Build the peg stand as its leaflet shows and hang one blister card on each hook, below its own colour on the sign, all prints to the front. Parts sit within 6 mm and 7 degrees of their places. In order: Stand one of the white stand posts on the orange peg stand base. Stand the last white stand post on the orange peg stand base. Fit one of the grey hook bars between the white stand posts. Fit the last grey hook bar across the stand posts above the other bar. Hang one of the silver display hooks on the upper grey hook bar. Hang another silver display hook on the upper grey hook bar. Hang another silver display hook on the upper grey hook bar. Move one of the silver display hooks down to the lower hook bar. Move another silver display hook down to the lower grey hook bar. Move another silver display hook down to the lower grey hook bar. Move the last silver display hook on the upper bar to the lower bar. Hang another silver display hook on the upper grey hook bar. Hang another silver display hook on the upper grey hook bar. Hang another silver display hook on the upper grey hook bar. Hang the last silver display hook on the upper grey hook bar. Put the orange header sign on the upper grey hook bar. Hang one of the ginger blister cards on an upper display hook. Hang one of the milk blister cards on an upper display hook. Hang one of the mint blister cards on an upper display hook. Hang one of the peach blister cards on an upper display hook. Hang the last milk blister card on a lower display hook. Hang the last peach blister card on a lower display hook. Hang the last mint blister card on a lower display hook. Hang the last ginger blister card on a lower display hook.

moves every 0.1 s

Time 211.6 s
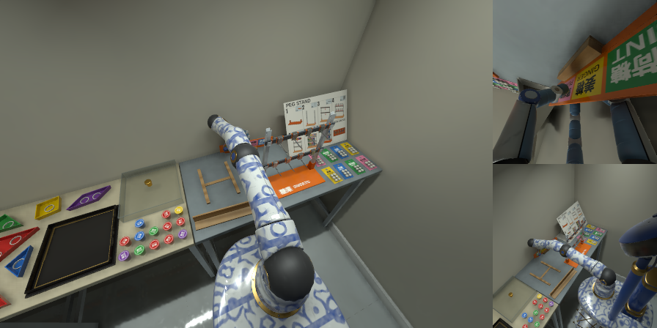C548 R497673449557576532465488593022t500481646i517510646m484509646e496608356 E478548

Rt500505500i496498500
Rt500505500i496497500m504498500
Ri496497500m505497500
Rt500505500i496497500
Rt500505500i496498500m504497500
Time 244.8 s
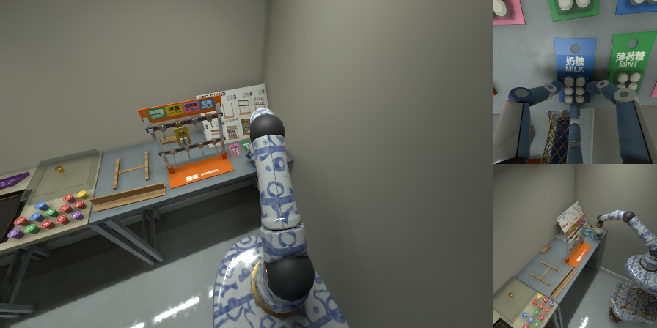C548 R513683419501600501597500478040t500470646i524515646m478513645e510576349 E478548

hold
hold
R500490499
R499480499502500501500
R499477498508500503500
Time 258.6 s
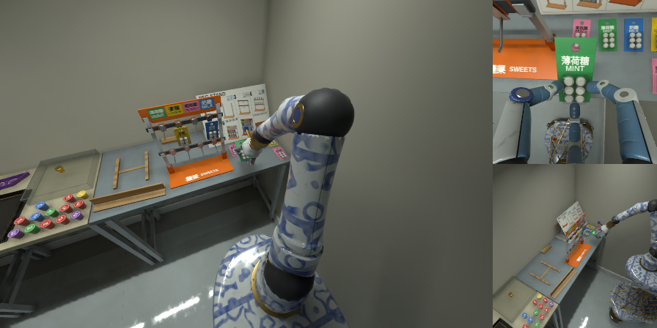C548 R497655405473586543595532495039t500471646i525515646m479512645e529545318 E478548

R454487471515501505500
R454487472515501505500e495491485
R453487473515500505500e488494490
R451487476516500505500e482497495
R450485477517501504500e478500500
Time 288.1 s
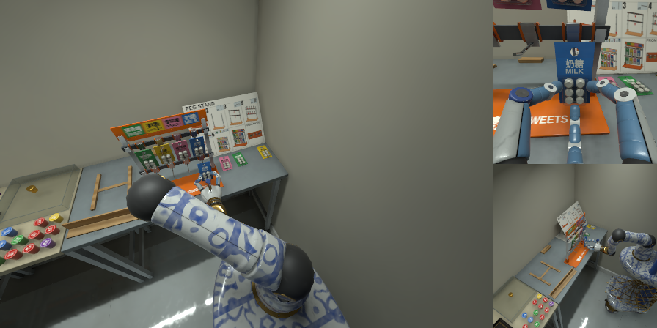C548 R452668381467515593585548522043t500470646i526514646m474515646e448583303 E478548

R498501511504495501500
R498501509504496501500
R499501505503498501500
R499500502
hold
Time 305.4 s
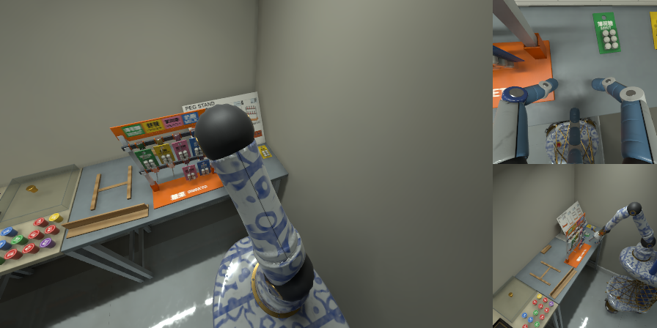C548 R480672389496588548597515482059t500462646i533519646m467519647e490548314 E478548

R533503542480497497500e532515544
R527503545481496497500e526523545
R521503546481496498500e517532545
R511502544482495498500e509539543
R502500541485494498500
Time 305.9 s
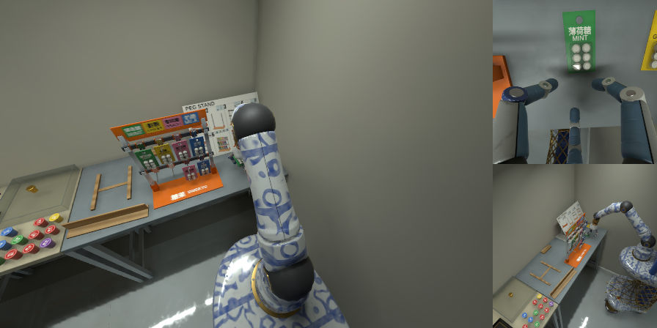C548 R493675411498599514599503486059t500462646i533519646m467519647e501563337 E478548

R497499533489495498500
R494499524492496499500
R495499513
hold
hold
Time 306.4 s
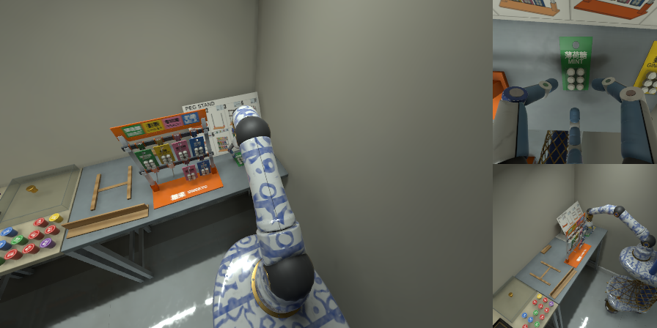C548 R491675422500600501600500491059t500462646i533519646m467519647e501577347 E478548

R500499500500500500500
hold
hold
hold
R500510501
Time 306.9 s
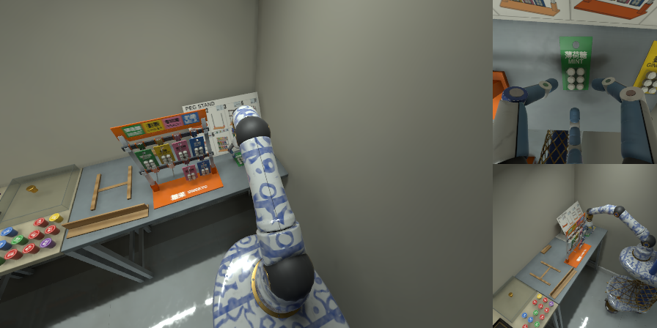C548 R491675422500600501600500491059t500462646i533519646m467519647e501577348 E478548

R501519502
R501521503
R500517501
R500509500
R500503500
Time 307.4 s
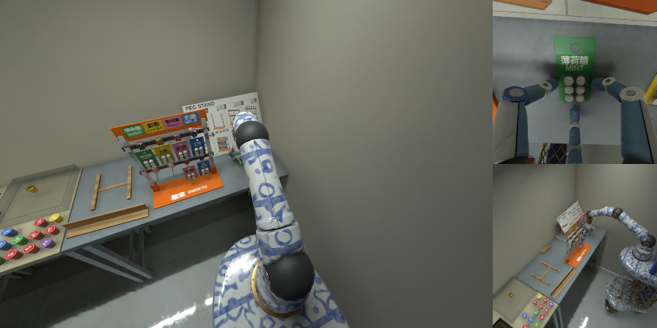C548 R492684422500600500600500491059t500462646i533519646m467519647e501582350 E478548

hold
Rt500503500i498499500m503499500
Rt500508500i493496500m508496500
Rt500509500i493496500m507496500
Rt500503499i495497499m505497498
Rt500501500i499500500m502499500
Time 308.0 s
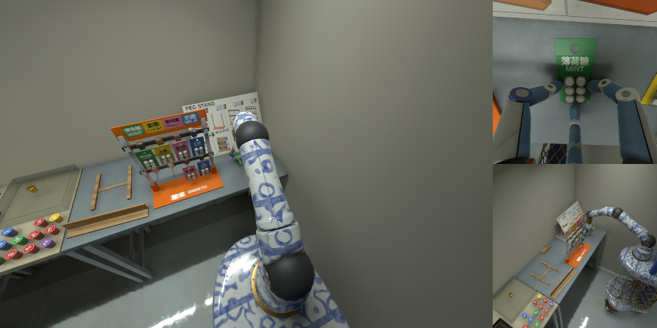C548 R492684423500600501600500491045t500469646i527516646m475515646e501582350 E478548

Rt500501500i499499500m501499500
Rt500507499i494496499m506496499
Rt500511497i489493496m512493496
Rt500511496i486491494m513493494
Rm511494495
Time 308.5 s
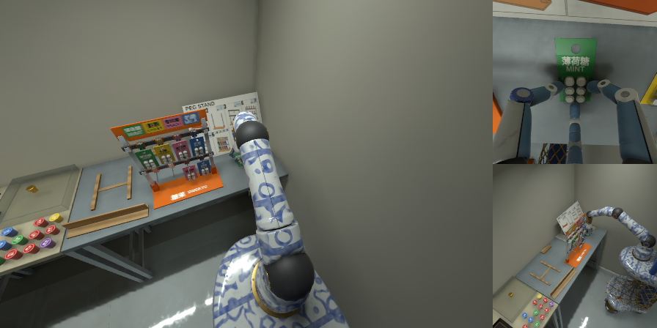C548 R492684423500600501600500491040t500471646i526516646m478513645e501582350 E478548

hold
Ri488491495
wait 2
R500489499
R501479496501501502500
R503475486503502508500
R505476475505504513500
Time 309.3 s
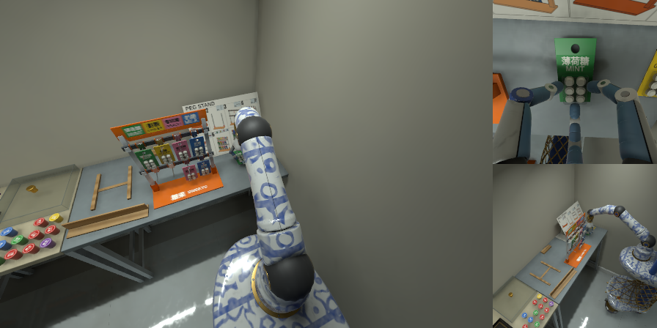C548 R492677420495600503599505490040t500471646i526515646m478513645e503574346 E478548

R503480464509507513500
R498487456512509509500
R492494452514509504500
R488499453515509500500
R485503454516509498500
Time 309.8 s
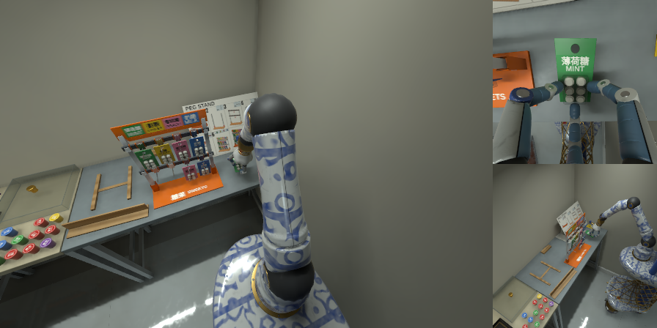C548 R489671399485595528595522479040t500471646i526515646m478513645e508550326 E478548

R482505455516508496500
R477506457516506494500
R473507459517505494500i488490495m509494496
R470507461518504494500
R469506462518502494500
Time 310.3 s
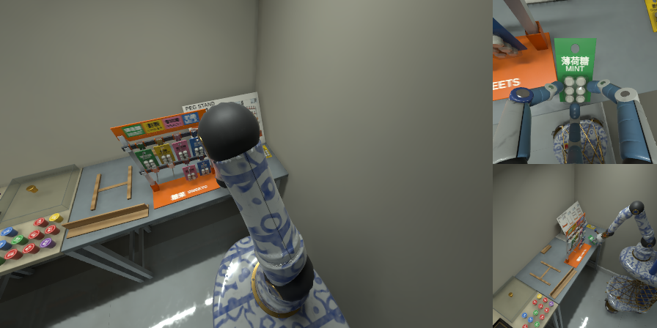C548 R476673377497582558595521476040t500471646i526515646m478512645e487547308 E478548

R464505464519500495500
R461504466519498496500
R457502469518496498500
R453500472518495501500
R451498477517493504500e466525470
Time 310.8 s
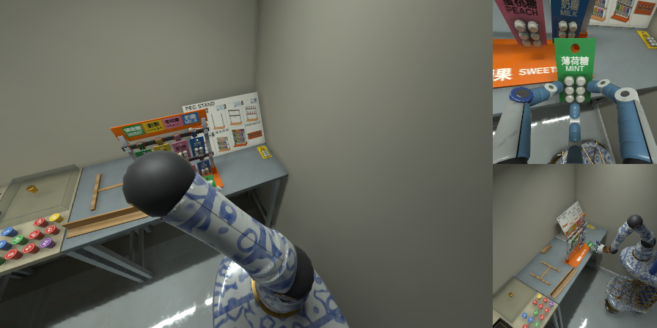C548 R455672361496558582596523488040t500471646i526515646m478512645e464556291 E478548

R451496481516491506500e472524473
R452493486514489509500e479521480
R455491491512489511500
R459490494510490511500
R464491496509491511500
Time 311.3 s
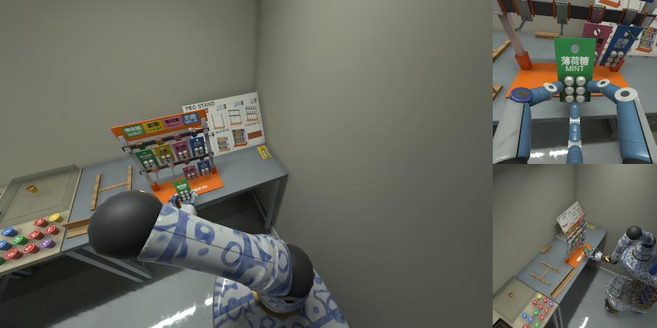C548 R430668354474534590592538512040t500471646i526515646m478512645e453566281 E478548

R473493498506492509500
R481495499504494506500
R491497500502497504500t500511497i489489495m509495497
hold
R500499500501499500500
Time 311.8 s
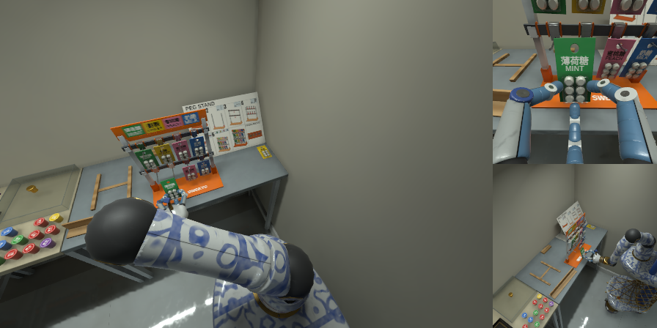C548 R421665354464525590586547522040t500471646i526514646m478513645e451569281 E478548

hold
R500500500
hold
hold
R490503499500500501500
R479506498499501502500
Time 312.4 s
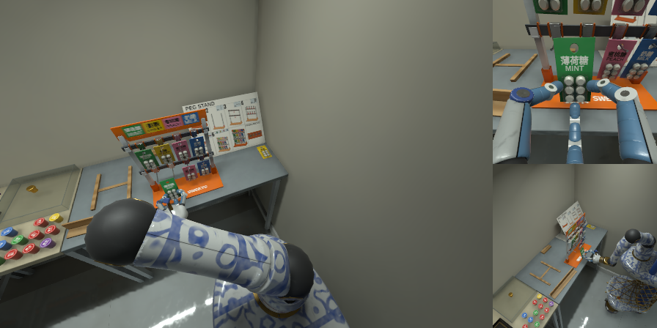C548 R419666353463524590586547523040t500471647i526514646m479513645e450570281 E478548

R474507498
R476505500500500502500t500512496i488491495m507494497
R483504506
R489502512
R493503515502500501500e494511503
